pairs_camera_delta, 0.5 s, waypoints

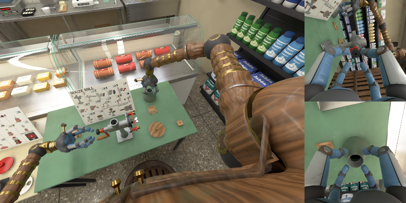R -22 -98 1032, -1 56 83, 57 -68 46, 67, tips 0 -43 179, 44 0 179, 0 43 179, -43 0 179. L -389 205 722, 94 -28 19, -18 -90 -40, 52, tips 0 36 179, 36 0 179, 0 -36 179, -36 0 178. Base. Camera 900, 0 -56 -83

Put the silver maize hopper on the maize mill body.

R: position x=+0 y=+2 z=+2 rotation rx=+0.6 ry=-0.1 rz=+0.0 grip=-19 thumb thumb_x=+0 thumb_y=+10 thumb_z=+0 index index_x=-10 index_y=+0 index_z=+0 middle middle_x=+0 middle_y=-10 middle_z=+0 ring ring_x=+10 ring_y=+0 ring_z=+0 | L: position x=+1 y=+0 z=+0 rotation rx=+0.1 ry=-0.2 rz=+0.2 thumb thumb_x=+0 thumb_y=+0 thumb_z=-1 index index_x=+0 index_y=-1 index_z=+0 middle middle_x=+0 middle_y=+0 middle_z=+0 ring ring_x=+0 ring_y=+0 ring_z=+0 | base forward=+0 left=+0 turn_left=+0.0
